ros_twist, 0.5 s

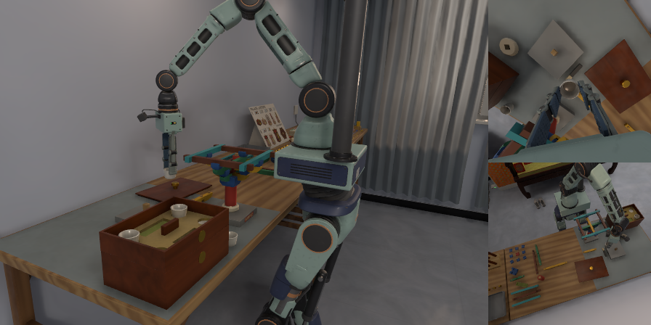R 466 181 966, 0 -1 -100, 84 -54 1, 43. Base. Camera -245 1054 1273, 43 -87 -25, -89 -45 3

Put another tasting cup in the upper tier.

twist: {linear: {x: -0.129, y: 0.196, z: 0.029}, angular: {x: 0.00, y: 0.00, z: 0.00}}
gripper: {position: 0.033}
cmd_vel: {linear: {x: 0.000, y: 0.000}, angular: {z: 0.000}}
